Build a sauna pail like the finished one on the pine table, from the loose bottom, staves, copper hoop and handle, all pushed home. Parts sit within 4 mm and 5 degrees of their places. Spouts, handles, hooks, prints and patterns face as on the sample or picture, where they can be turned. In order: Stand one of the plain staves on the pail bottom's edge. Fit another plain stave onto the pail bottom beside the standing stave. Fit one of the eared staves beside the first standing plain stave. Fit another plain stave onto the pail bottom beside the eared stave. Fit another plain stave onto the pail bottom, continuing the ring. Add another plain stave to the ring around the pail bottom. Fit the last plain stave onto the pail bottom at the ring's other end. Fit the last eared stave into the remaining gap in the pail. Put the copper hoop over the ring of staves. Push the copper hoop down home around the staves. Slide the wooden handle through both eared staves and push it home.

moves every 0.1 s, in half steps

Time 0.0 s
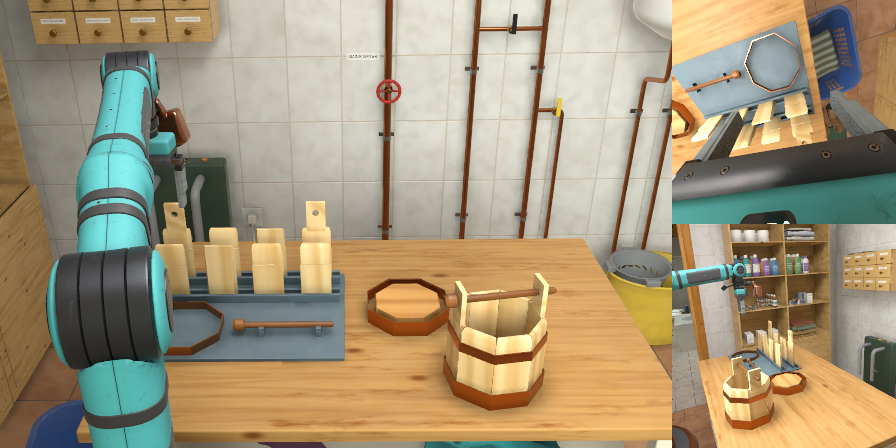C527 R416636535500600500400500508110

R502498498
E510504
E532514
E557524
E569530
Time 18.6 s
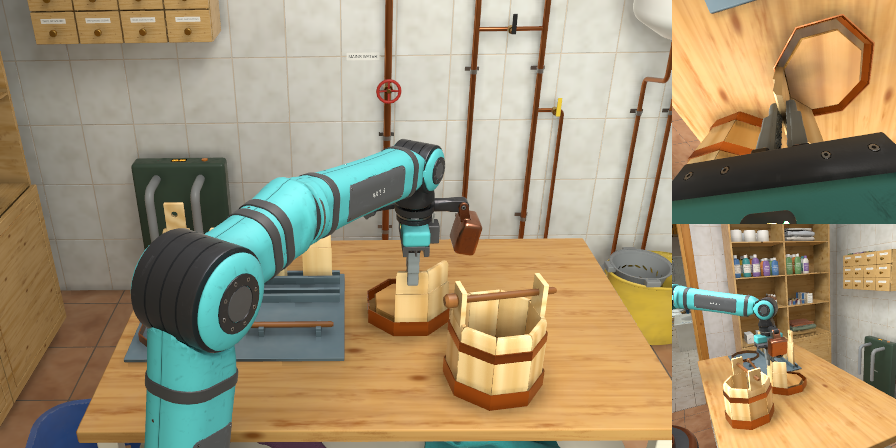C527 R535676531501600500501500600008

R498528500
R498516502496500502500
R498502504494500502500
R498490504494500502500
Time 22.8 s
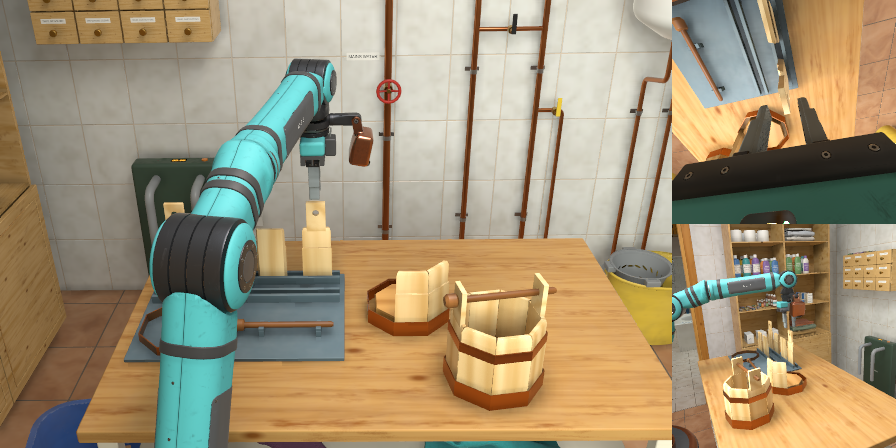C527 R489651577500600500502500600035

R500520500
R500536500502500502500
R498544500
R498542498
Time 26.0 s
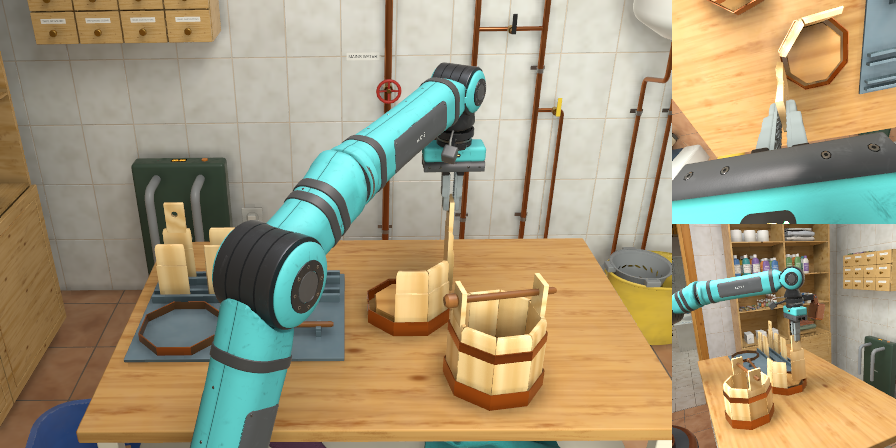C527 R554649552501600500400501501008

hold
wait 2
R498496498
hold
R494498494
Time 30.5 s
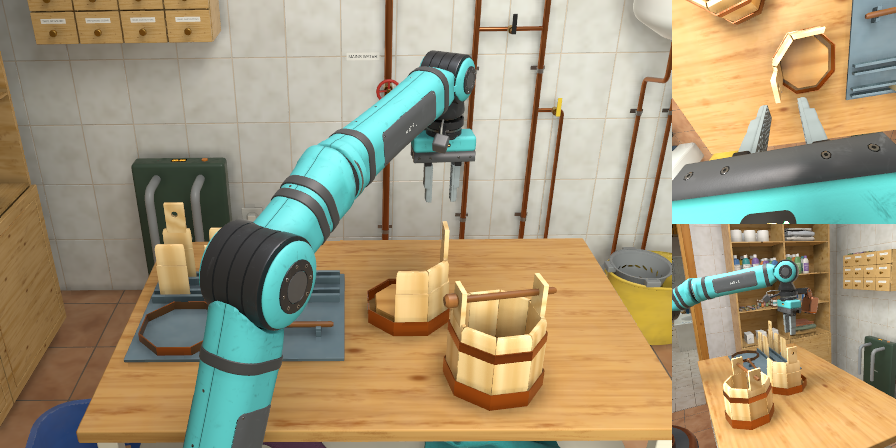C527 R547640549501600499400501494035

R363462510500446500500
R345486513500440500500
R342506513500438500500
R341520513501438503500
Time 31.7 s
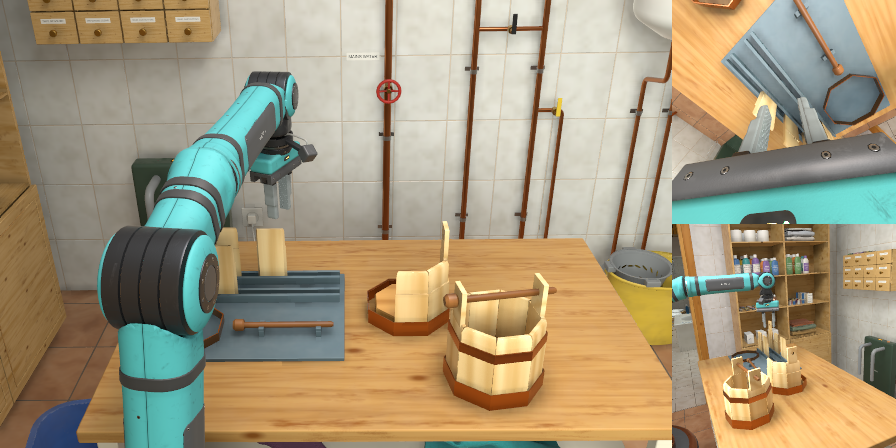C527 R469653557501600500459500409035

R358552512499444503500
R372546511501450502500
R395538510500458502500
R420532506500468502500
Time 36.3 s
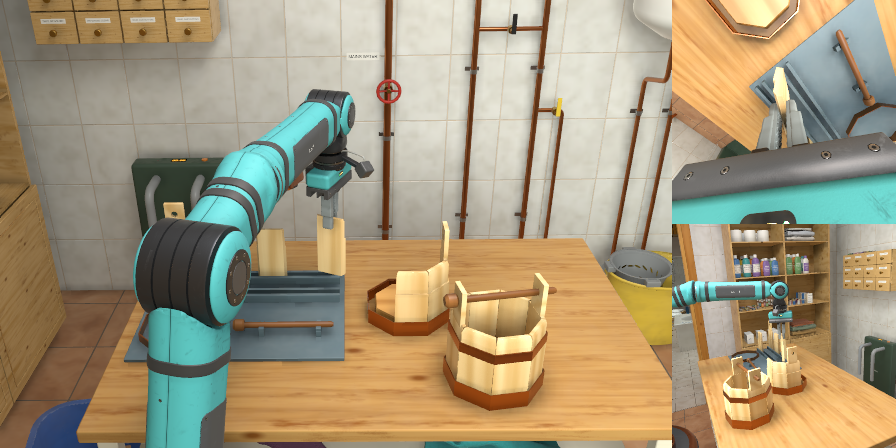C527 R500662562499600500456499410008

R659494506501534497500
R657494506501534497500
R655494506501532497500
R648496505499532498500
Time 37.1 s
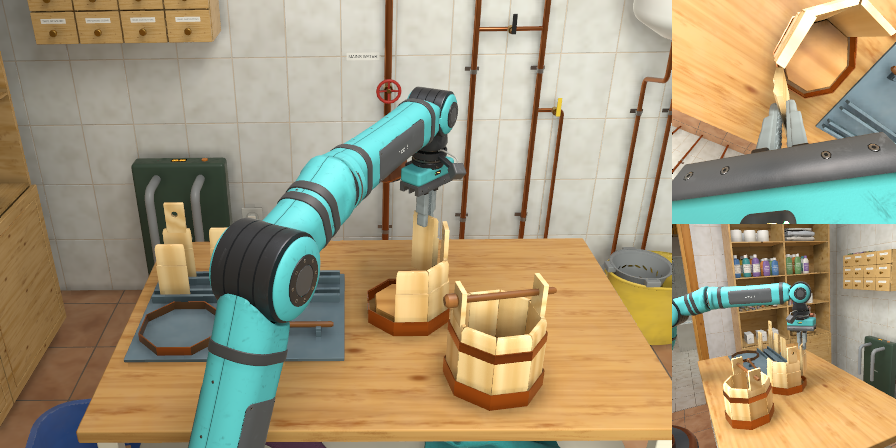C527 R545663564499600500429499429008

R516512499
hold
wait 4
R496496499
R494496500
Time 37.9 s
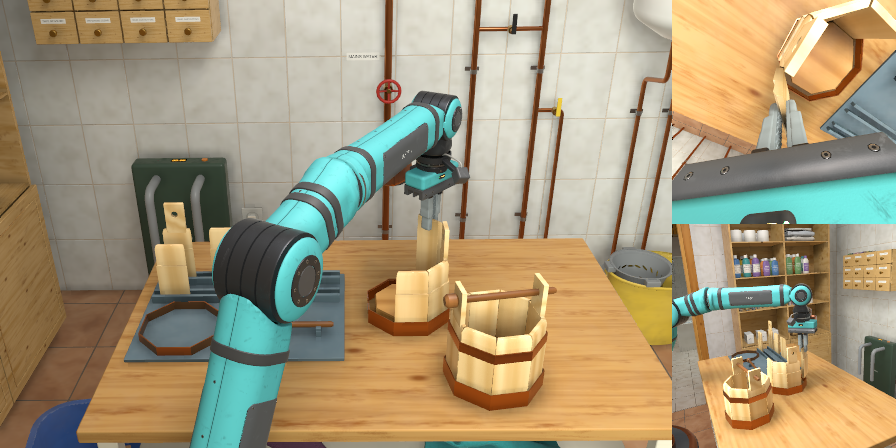C527 R546665564500600500429500430008

hold
R496496499
hold
hold
R501500487
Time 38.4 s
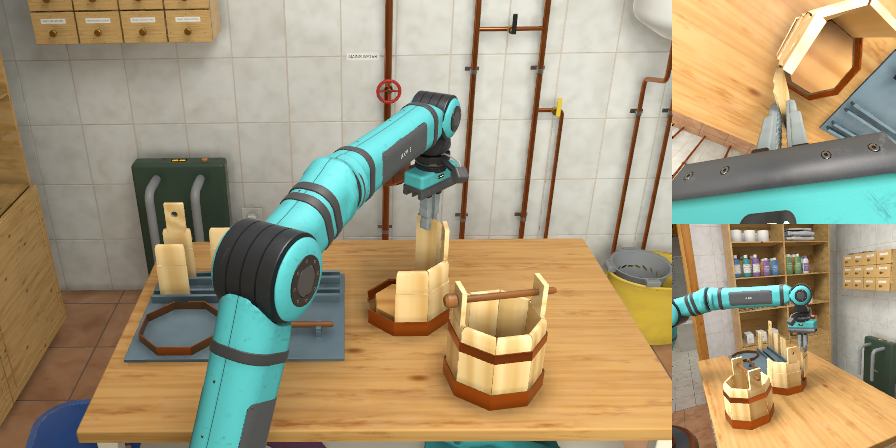C527 R546665565500600500429500430008

R503504477
R504508473
R503510477
R503514486
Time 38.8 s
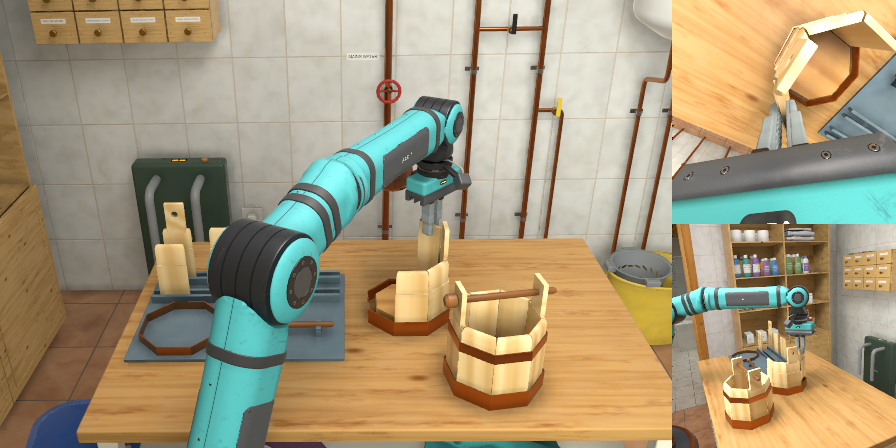C527 R547667561500600500429500430008

R501520493
R499528496
R497536497
R499542499
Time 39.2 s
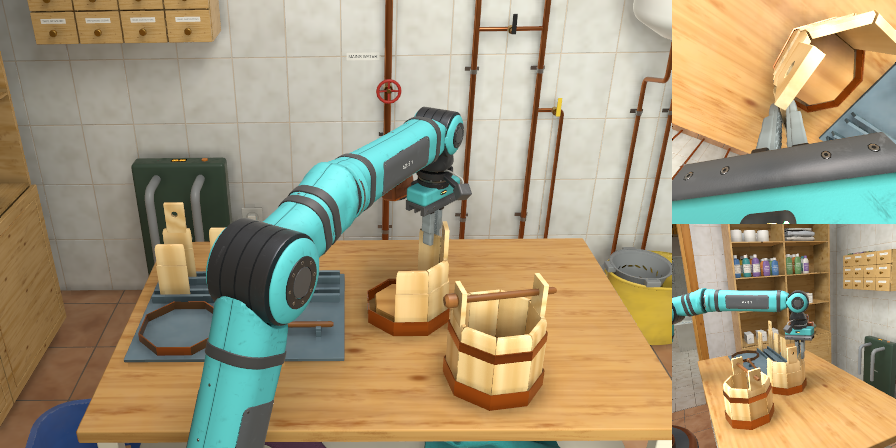C527 R547672560500600500429500430008

R499546499
R499546499
R499546499
hold
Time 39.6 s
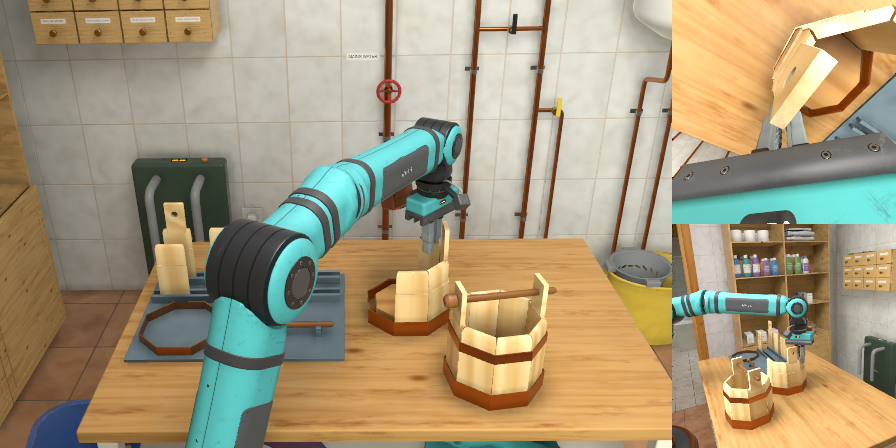C527 R547676560501600501429501430008

R499526499
R497514497497500500500
R496502496500500497500
R494490494501500496500
R494482494503500494500
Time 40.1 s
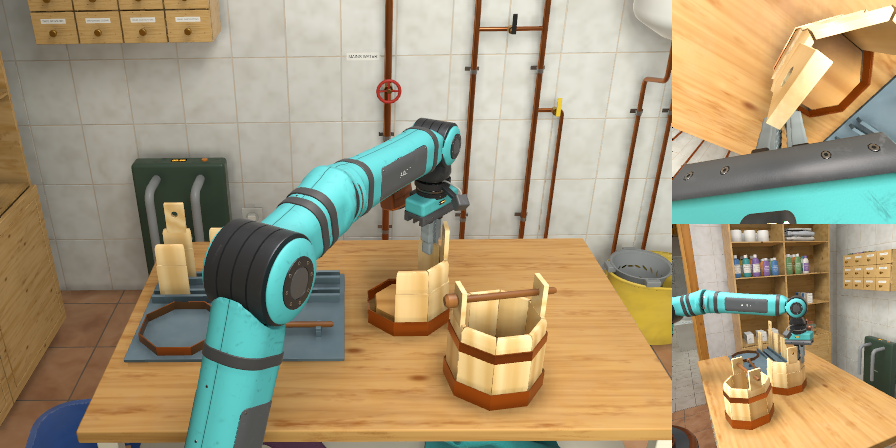C527 R547676560502600502429502430008

R494478494
hold
hold
hold
hold
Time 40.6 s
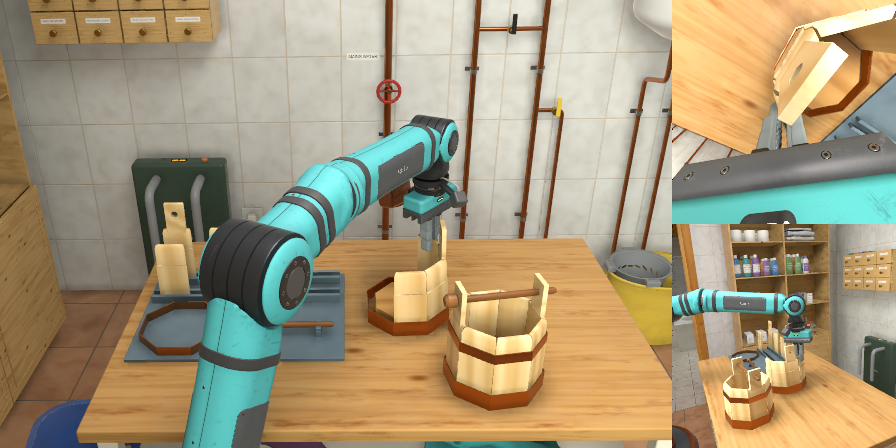C527 R546674560503600503429504430008

R500502497499500501500
R503510500499500504500
R504518501497500506500
R504516501497500506527
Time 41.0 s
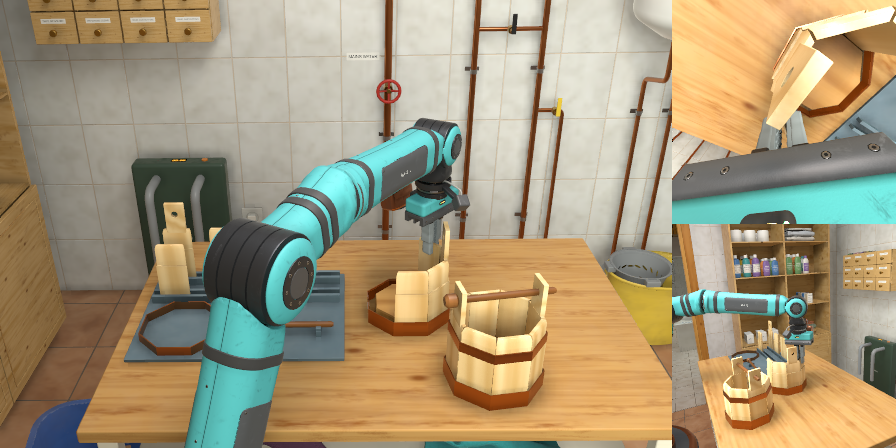C527 R547676560501600502429502430010

R501510499
hold
hold
R499494499
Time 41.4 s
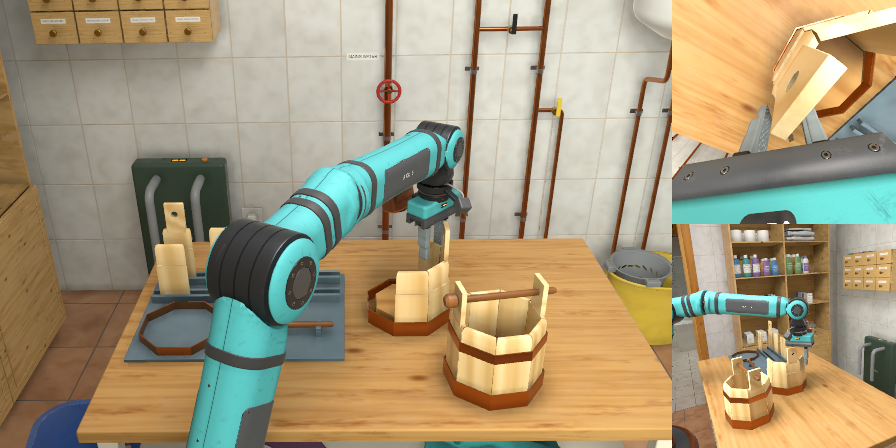C527 R547678560500600501429501430035

R499482499
R496464499500498500500
R489436500500496500500
R472414503500492500500
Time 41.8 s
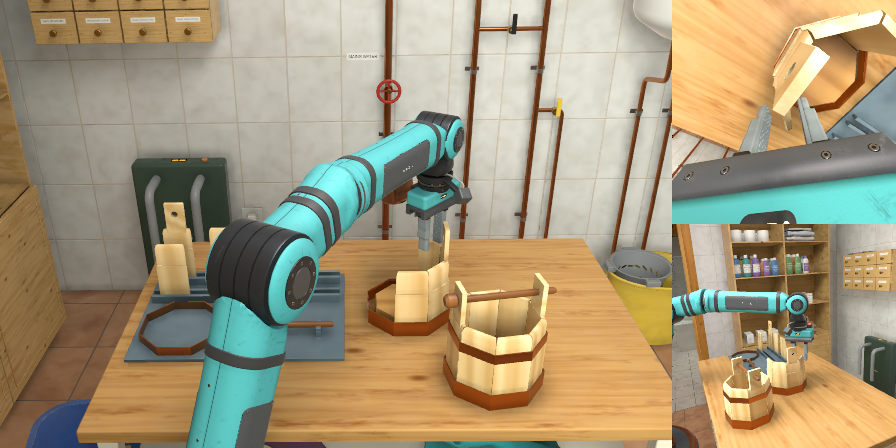C527 R546671560500600501430500429035

R438412511500484500500
R399424517500474500500
R366448524500466500500
R349468526500462500500
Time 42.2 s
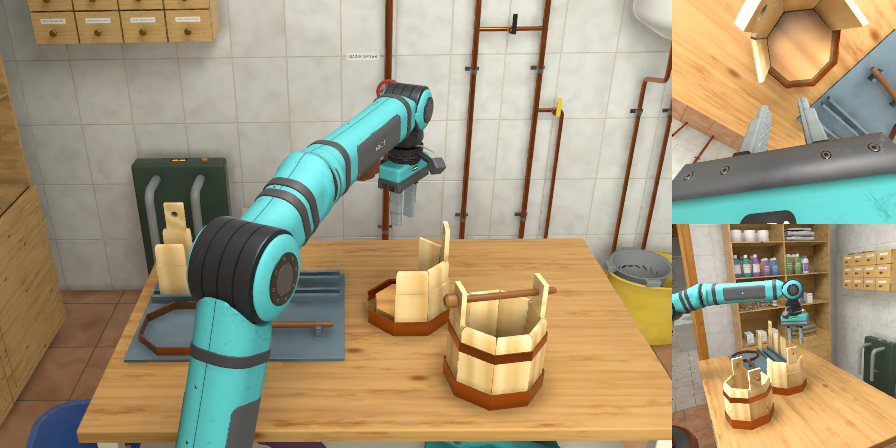C527 R529659564500600501442501419035

R343482529498460501500
R342486530500458500500
R341488529500458500500
R340488529500458500500
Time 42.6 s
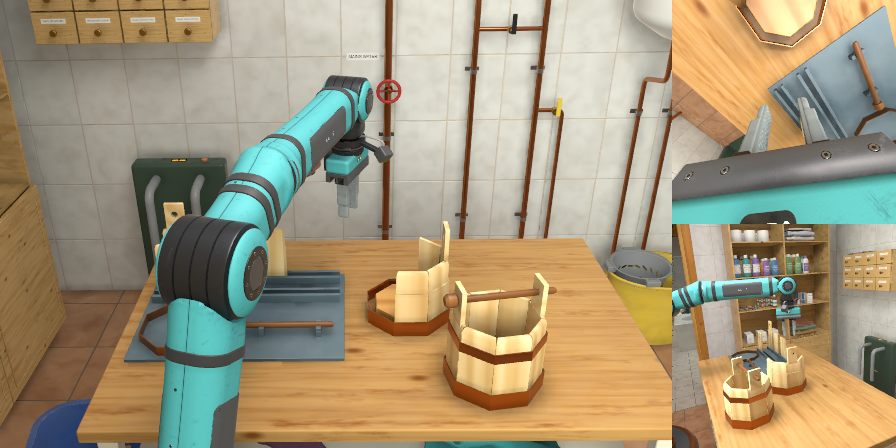C527 R502657569500600500464500407035

R341490529500458500500
R345490529501458502500
R358500526501462502500
R376510523500468502500
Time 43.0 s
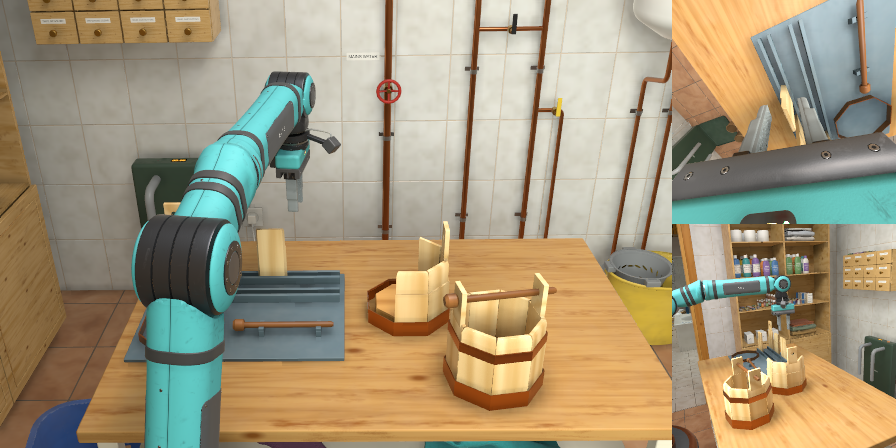C527 R476657574500600500487500401035

R403532517500476500500
R431546511500482500500
R460550505
R482540503
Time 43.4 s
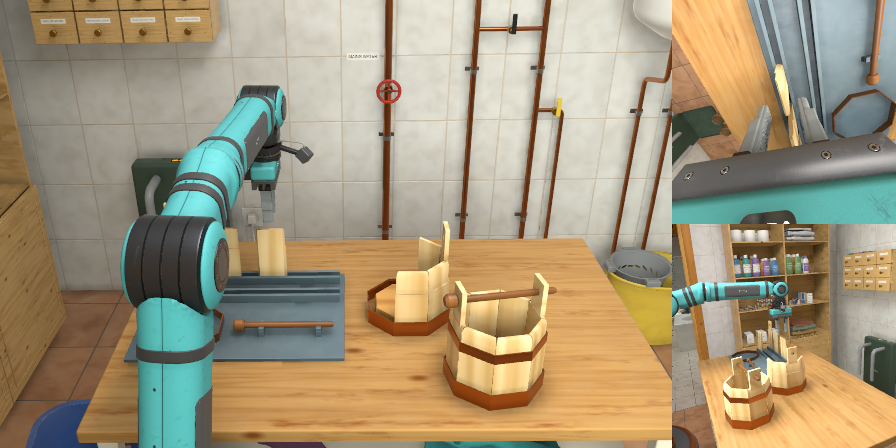C527 R465663576501600500497500400035

R496522498500498502500
R500508498
R502500498
hold
hold
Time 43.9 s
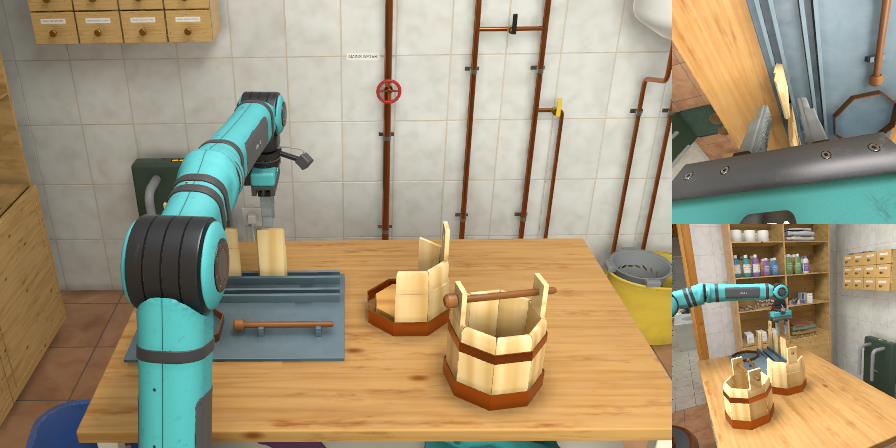C527 R464667577500600500498500400035

hold
hold
R502498498
hold
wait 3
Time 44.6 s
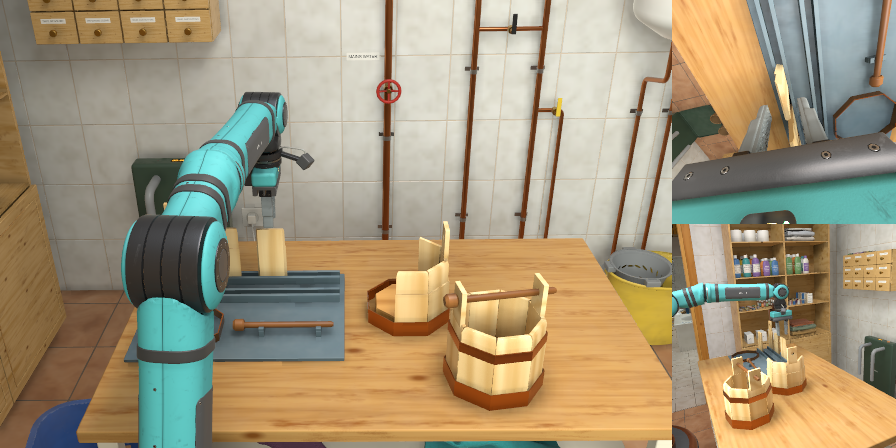C527 R465667577500600500498500400035

R498506498
R498518498
R498534498
R498542498
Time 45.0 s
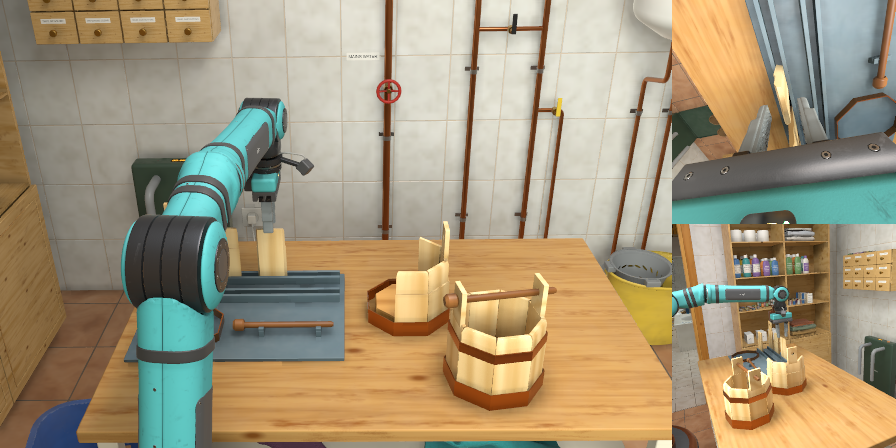C527 R464671577500600500498500400035

R498540498
R500528498
R500514498
R500504498502500500465
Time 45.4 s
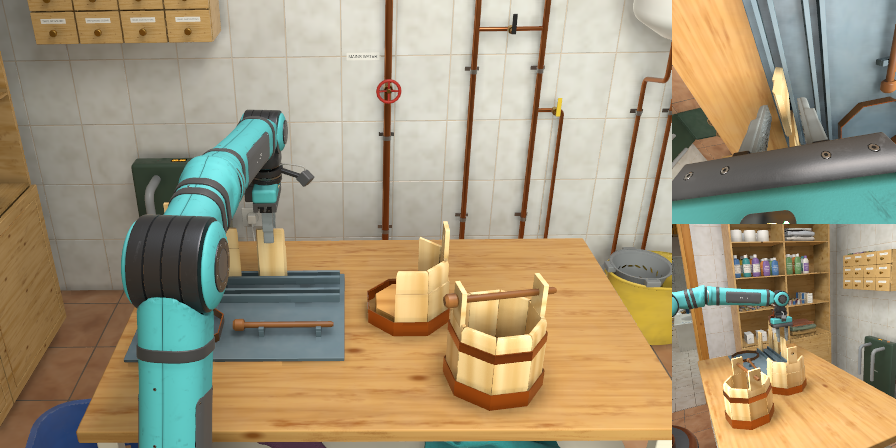C527 R464676577500600500498500400033

hold
R500498498
hold
R500494498
R500482498
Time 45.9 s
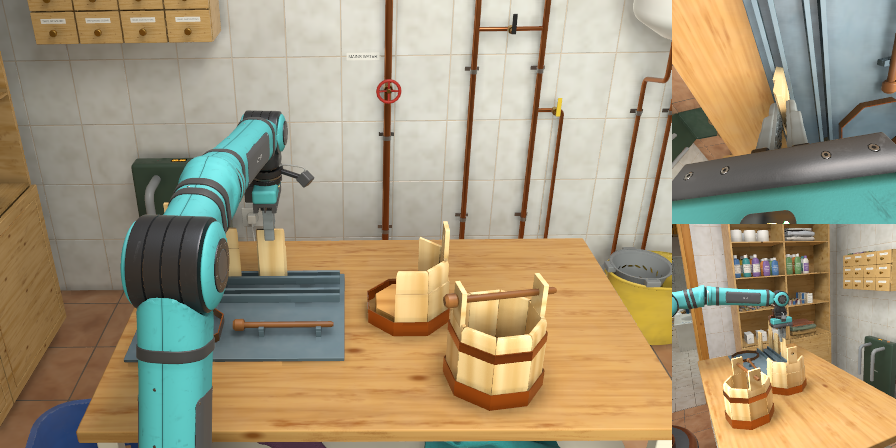C527 R464676577500600500498500400008

R502466498
R512446496
R530434495
R568440489
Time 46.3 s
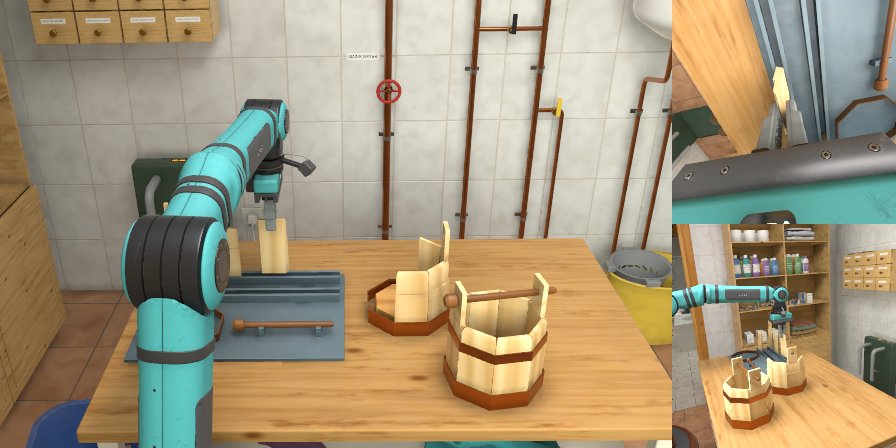C527 R466669576500600500498500400008

R606454484
R638474478
R652484477500498500500
R656490475
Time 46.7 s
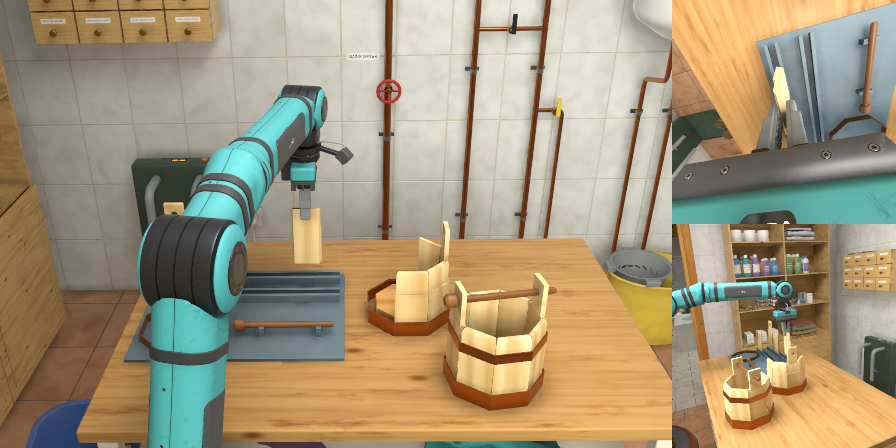C527 R487663574499600501499501400008

R658490476
R656490475
R652492477
R634498479
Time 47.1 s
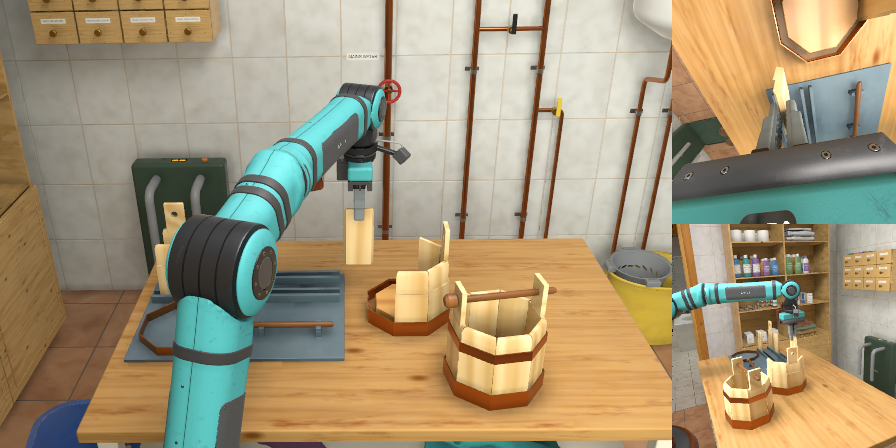C527 R511662570499600501499501400008

R610504483498500498500
R574512487
R542518492
R518512496
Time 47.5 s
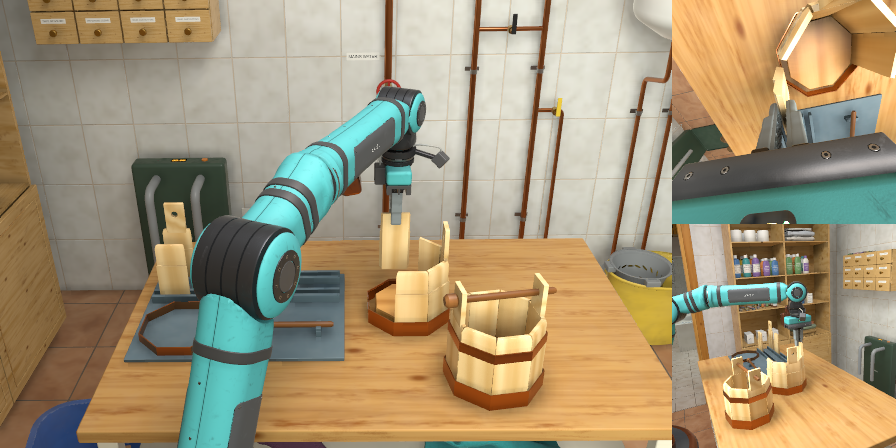C527 R529663568499600500499500400008

R504504496
hold
hold
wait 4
R496496498
